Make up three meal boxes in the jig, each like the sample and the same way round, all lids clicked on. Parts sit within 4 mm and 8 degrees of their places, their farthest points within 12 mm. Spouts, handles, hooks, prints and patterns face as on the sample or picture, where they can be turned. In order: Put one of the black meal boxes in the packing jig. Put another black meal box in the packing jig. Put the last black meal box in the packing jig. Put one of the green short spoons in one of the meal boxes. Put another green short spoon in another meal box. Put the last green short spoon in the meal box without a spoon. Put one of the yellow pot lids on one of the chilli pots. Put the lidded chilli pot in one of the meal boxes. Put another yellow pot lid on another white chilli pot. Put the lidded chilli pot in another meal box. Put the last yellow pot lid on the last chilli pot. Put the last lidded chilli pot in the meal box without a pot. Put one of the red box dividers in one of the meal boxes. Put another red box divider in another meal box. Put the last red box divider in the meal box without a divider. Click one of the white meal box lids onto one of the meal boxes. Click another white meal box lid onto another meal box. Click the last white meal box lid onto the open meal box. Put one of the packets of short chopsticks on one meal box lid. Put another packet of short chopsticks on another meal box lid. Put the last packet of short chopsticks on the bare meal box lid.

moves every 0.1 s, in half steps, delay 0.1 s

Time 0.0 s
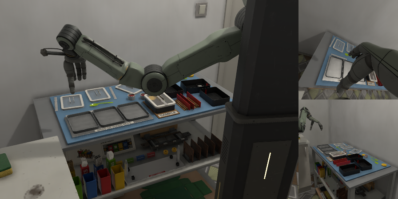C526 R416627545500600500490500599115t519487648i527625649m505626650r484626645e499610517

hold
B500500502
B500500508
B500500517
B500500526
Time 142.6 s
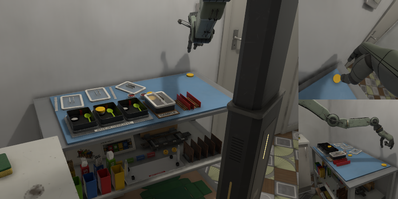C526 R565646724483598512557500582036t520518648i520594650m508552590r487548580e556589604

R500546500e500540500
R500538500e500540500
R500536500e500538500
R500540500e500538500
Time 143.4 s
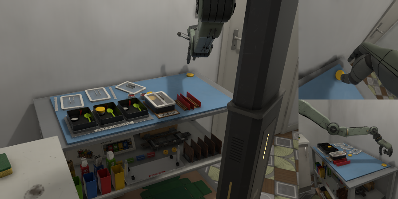C526 R565664724483598512558500582036t520518648i520594650m508552590r487548580e556606604

R500538500e500540500
R500540500e500540500
R500538500e500540500
R500534500e500540500
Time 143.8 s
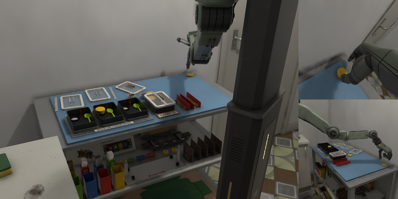C526 R565672724483598512557500582036t520518648i520594650m508552590r487548580e556612604

R498526499e500540500
R498516499e500528500
hold
hold
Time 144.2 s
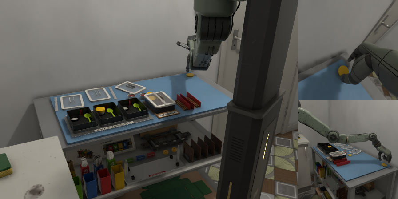C526 R565677724483598512558500582036t520518648i520594650m508552590r487548580e556621604

hold
hold
hold
R500514500
R500528500
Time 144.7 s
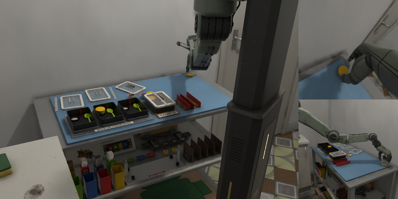C526 R565676724483598512558500582036t520518648i520594650m508552590r487548580e556620604

R500534500
R500532500
R500530500
R500526500
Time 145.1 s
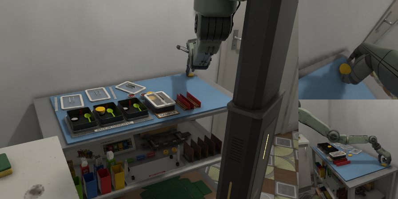C526 R565684724483598512557500582036t520518648i520594650m508552590r487548580e556619605

R501516498
hold
Rt499505500i500497500
Rt499506500i500495500
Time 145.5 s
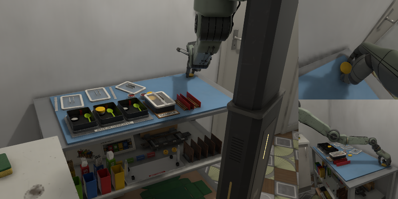C526 R565686724483598512557500582036t520518648i520594650m508552590r487548580e556619605

hold
Ri500496500
R500506500i500496500
Ri500496500
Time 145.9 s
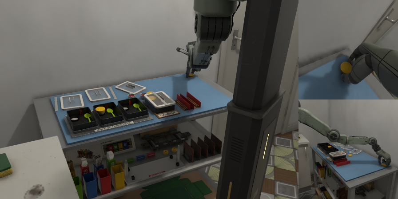C526 R565686724483598512557500582032t520519649i520589650m508552590r487548580e556619605

Rt499500500i500496500
Ri500496500
Ri500496500
Ri500496500
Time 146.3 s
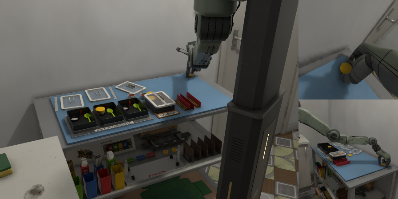C526 R565686724483598512558500582031t520519649i520585650m508552590r487548580e556619605

Rt500503500i500499500
Rt500507499i500496499m500500498r500500498
Rt500509499i500495499m500499496r500500496
Ri501494499
Rm500500496r500500496
Rm500500496r500500497
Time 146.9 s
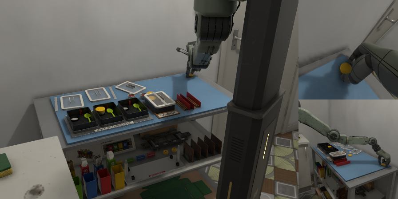C526 R565686724483598512558500582029t520519649i520583650m508552586r487548576e556619605

Rt500509499m500500496r500500497
Rm500500496r500501497
hold
R500496500m500501497r500501497
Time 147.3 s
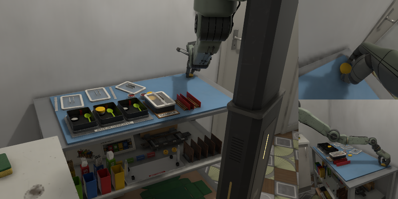C526 R565686724483598512558500582029t520519649i520582650m508552581r487549572e556619605

R500476500
R494454494
R480440479500498500500m500501499r500501499
R461446464500496500500
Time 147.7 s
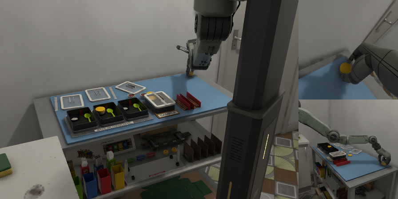C526 R565681724483598512558500582028t519521648i520583650m508553579r487550570e556621603

R442468448500494500500
R430488437498492499500
R425496431498490499500
R426494429499490502500
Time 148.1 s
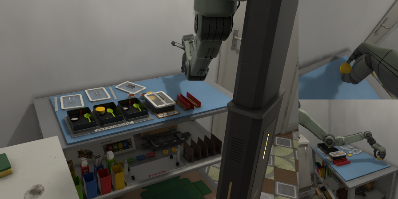C526 R551673711483598512553499584029t519521648i520583650m508554578r487551569e549635590

R424494428499490502500
R424494428497490501500
R424496428497492501500
R423496430497492501500
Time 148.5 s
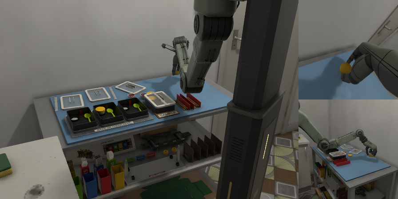C526 R537671697482598511548499588029t519521648i520583650m508554578r487551569e545642581

R423496430497490501500
R426494429497490501500
R426494429497490501500
R423494430499490502500
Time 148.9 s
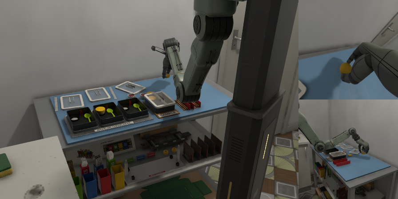C526 R520670682481598509542500591029t519521648i520583650m508554578r487551569e540649570

R423496430500490500500
R423496430498492499500
R423494430497492501500
R425494431497490501500
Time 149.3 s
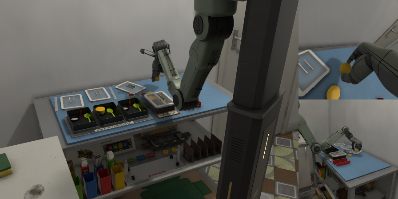C526 R504669666481598508536499593029t519521648i520583650m508554578r487551569e536652560

R425494431499490502500
R425496431499490502500
R428502433497492501500
R440510444497494501500
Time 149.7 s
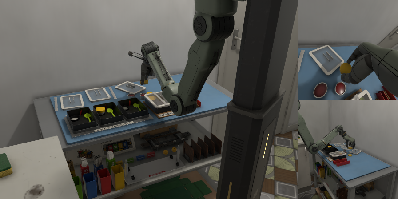C526 R485668649480598506529500596029t519521648i520583650m508554578r487551569e532655551

R461520464500494500500
R481524482
R494514494
R500504500497500501500t501507500
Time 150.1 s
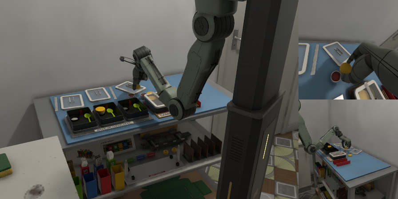C526 R478671642480598506526500597029t519521648i520583650m508554578r487551569e532656547

hold
hold
R489510491
R476520481502500501500
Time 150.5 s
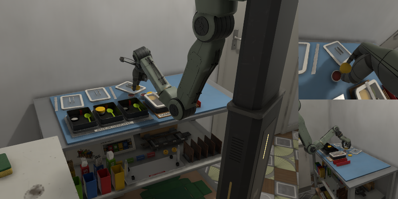C526 R477672642480598505526501596029t520521649i520583650m508554578r487551569e532656547

R473526479
R474526480
R484522488
R493520496
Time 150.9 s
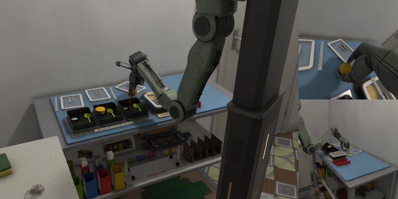C526 R472677638480598506526500596029t520521649i520583650m508554578r487551569e532657545

R500518500
R500516500
R500510500
hold
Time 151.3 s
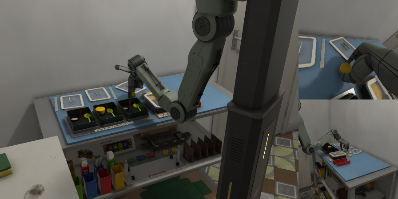C526 R471681637480598505526500596029t520521649i520583650m508554578r487551569e532657544

hold
Rt501504500i500497500
Rt499500500i500500501
Rt500499500i500501500
hold
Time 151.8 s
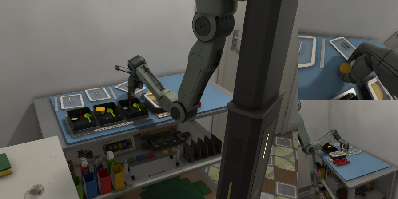C526 R471681637479598505526500596031t520519649i520585650m508554578r487551569e532657544

Rt500499500i500501499
Rt500499500i500501500
Rt500496500i500504500
Ri500503500
Rt500499500i500504500m500499503r500499503
Rt500502500i500503500m500499507r500499506
Rt500504500m500499508r500498507
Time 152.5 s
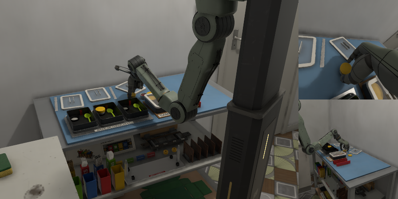C526 R471681637480598505526500596036t519516649i520589650m508553579r487550570e532657544

Rt500504500m500500507r500499506
R499494497m500500505r500499505
R500484493
R500484493t500504500i500497500r500500502
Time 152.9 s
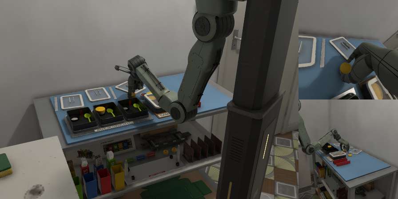C526 R471681637479598505526500596033t520520649i520591650m508552588r487548578e532657544

R499490497t500506500i500495500
hold
Rt500505500i500495500
Rt500503499
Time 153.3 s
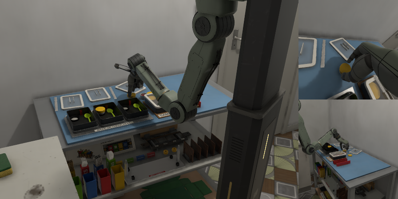C526 R471678636479598506526500596025t520525649i520586650m508552589r487548580e532657544

Rt500511498i501490498m500500498r500500498
Rt500502500i500499500m499500501r500500501
Rt500505499i500495499m499500500r500500499
Rt500497501i499504501m500500502r500500501
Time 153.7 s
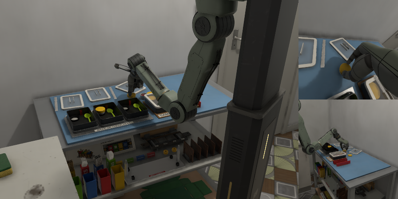C526 R471678636479598505526500596015t520532648i521581649m508552589r487548579e532657544

hold
hold
Rt500498500
R500506500
R500512500
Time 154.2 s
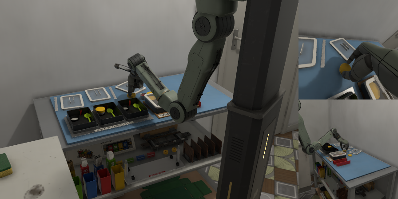C526 R471678636479598505526500596019t520530649i520583650m508552590r487548580e532657544

R500516500
R501520498
R501526498
R498532499t499500500
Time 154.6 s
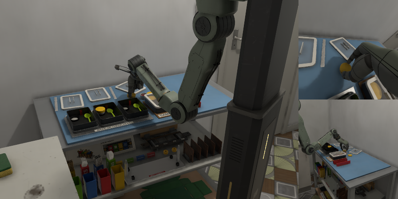C526 R471680636479598506526500596020t520529648i520584650m508552590r487548580e532657543

R498534499
R499534497498500496500i500499500
R498526499t499504500i500495499m500500498r500500499
R498516499t500505500i501493499m500500496r500500497
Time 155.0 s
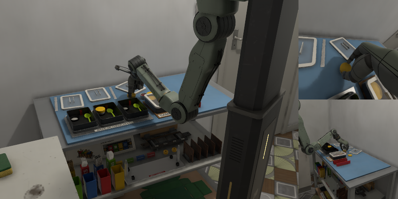C526 R471680636479597506526499596020t520529648i520584650m508552590r487548580e533657543

R501504498r500500496
R501494498m500500496
R498490499t499503499i500496499m500500498
R498492499t499497500i499503500m500500501r500500501
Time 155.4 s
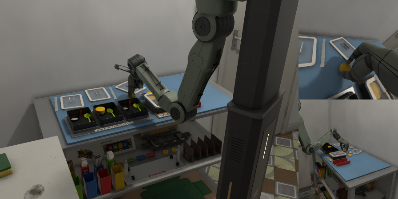C526 R471679636480598505526500596015t520532648i521579649m508552585r487548576e532657544

Rt499489501i499512501r500500503
Rt500488501i499513501m500500503r500500504
Rt500491500m499500503
hold
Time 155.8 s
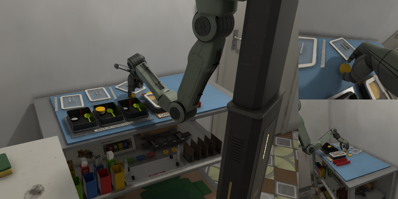C526 R471678636480598505526500596030t520522649i520591650m508552587r487548579e532657544

hold
hold
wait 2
R505508499501500503500
R512518495501500505500
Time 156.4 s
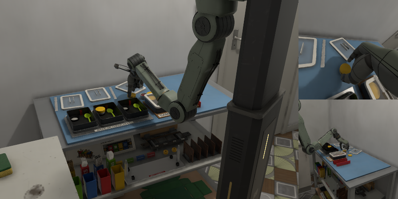C526 R471678636480598506526500596034t519519648i520593650m507552589r487548580e532657543

R515520495502500508500
R514518496
R508512498501500503500
hold
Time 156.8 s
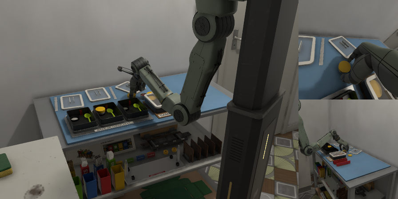C526 R474682635476597506526500596034t519519648i520593650m507552589r487548580e536658540

hold
Rt500503500i500498500
Rt500506500i500495500
Ri500495500
Rt500504500i500495500
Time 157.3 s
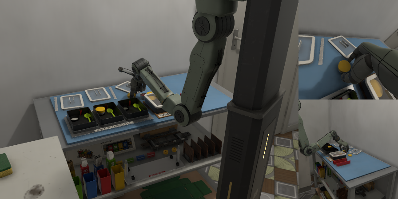C526 R474683635475597507526500596030t520522648i520591650m507552589r487548580e536658540

Rt500503500i500495500
Rt500503500i500495500
Rt500501500i500497500
Rt500504499i500494499m500500499r500500498
Rt501508499i501491498m501500496r500500496
Rt500509499i501490498
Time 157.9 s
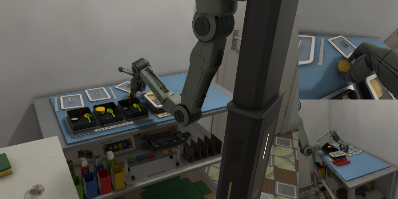C526 R474683635475597507526500596024t520525648i520586650m508552588r487548579e536658540

Rt500511498i501489498m500500496r500500496
Rm500500496r500500497
Rt501511498m500500496r500500497
Rm500500496r500501497
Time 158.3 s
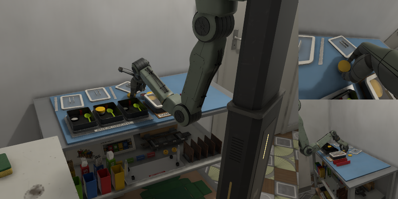C526 R474683635475597507526500596023t519527648i520585650m508552583r487549574e536658540

Rm500500496r500501497
hold
R500494500m500501497r500501497
R500484500e501484498
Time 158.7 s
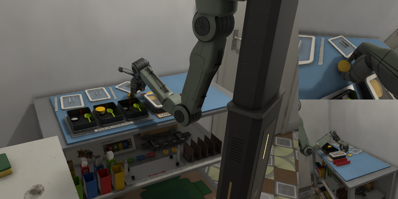C526 R474682635475597507526500596023t519527648i520585650m508552578r487550570e536658540

R500470500e501468498
R500462500m500501499r500501498e501460498
R501454498e500460500
R500448500e499458502
